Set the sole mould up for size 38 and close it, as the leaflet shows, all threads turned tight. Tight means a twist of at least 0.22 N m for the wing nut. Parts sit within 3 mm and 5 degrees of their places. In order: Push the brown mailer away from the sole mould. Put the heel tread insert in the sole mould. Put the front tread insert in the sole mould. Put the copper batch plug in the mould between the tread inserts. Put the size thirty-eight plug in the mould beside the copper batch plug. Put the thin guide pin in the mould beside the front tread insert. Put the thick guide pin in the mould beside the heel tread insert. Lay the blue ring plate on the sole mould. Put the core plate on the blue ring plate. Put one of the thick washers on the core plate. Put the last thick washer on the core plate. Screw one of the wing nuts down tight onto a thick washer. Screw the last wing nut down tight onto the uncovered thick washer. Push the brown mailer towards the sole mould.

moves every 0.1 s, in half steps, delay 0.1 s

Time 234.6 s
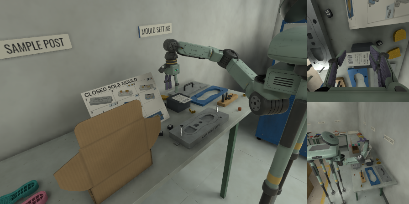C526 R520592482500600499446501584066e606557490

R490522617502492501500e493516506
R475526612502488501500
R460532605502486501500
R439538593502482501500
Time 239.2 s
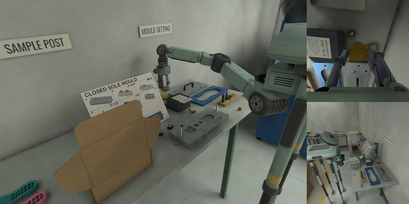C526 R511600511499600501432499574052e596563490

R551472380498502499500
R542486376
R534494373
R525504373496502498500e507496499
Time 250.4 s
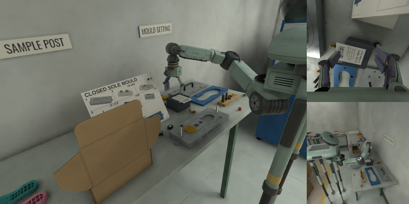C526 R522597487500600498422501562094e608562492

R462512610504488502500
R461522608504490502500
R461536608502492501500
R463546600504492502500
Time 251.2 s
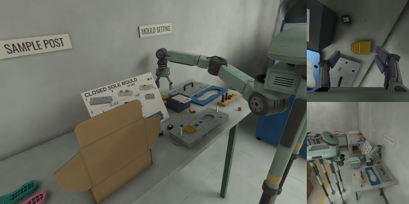C526 R508613529500600499415501552094e587570490

R497522503502498501500
R497508501
hold
hold
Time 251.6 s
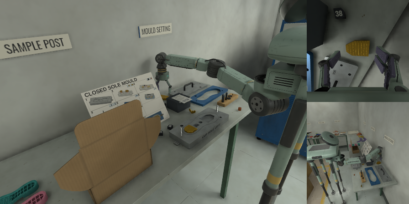C526 R508617529500600499414500551094e587571490

hold
hold
R500514500
R503528499
R503538499
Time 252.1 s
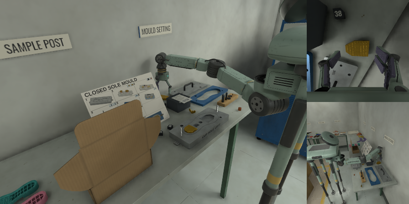C526 R507619529500600500414500551094e588572490

R503538499
R500532500
R500526500
R500516500
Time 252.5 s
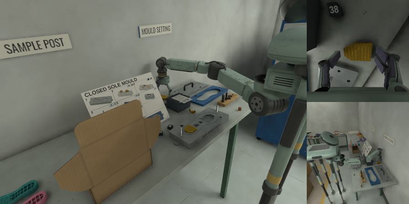C526 R508625529500600500414500551094e589575491

hold
hold
R500500500500498500474
R500500500
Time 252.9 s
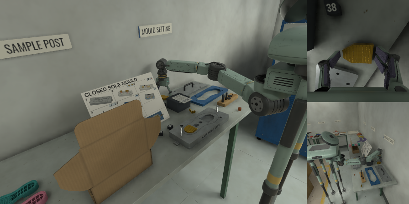C526 R508627529500600500414500551094e589576492

R500500500500500500500
hold
hold
hold
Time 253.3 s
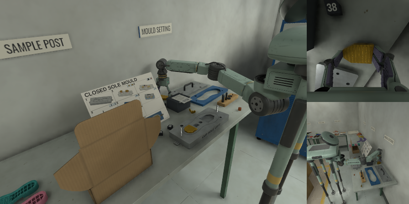C526 R508628529500600500414500551080e589576492

hold
hold
hold
hold
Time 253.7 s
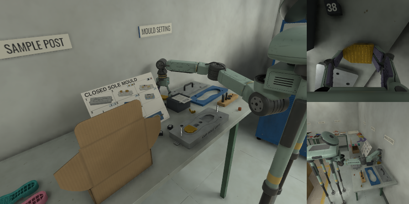C526 R508628529500600500414500551080e589576491

R500486500
R503470499
R510442498502494501500
R525420494502488501500
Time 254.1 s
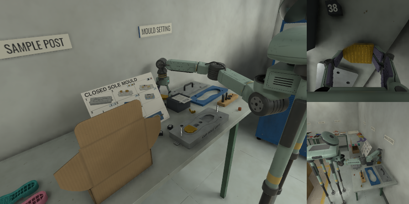C526 R508625529500600499414500551080e589575491

R552412489500476500500
R575418481498466499500
R590432473500460500500
R598442464500458500500
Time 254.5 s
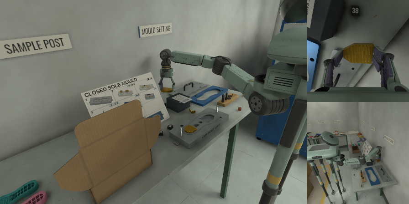C526 R520608526500600500406500533080e604565492

R601454458498460499500
R600460456498462499500
R588468457498466499500e593474485
R577472463499472497500e580470480
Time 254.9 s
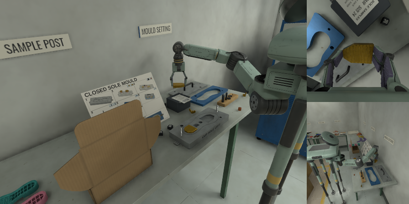C526 R540599518499600501400499506080e626562491

R557480471499480497500e557478482
R537486482498486499500e535492490
R518492490e515498496
Re505500498
